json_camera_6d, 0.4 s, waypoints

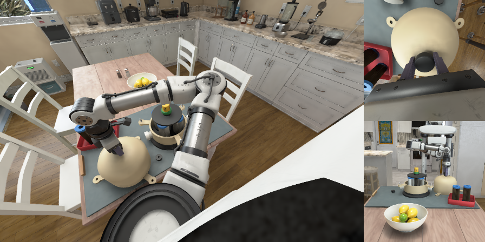R -273 119 518, -1 65 76, 68 56 -47, 44. Base. Head -27 49. Camera 653, 0 -66 -75
{"arm": {"position": [-0.273, 0.119, 0.518], "rotation": [0.734, -0.515, 0.444, 0.680, 0.560, -0.473], "gripper": 0.044}, "base": [0.000, 0.000, 0.000], "head": [-0.471, 0.855]}

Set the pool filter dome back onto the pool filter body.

{"arm": {"position": [-0.271, 0.024, 0.411], "rotation": [0.772, -0.480, 0.418, 0.636, 0.588, -0.500], "gripper": 0.033}, "base": [0.000, 0.000, 0.000], "head": [-0.469, 0.855]}
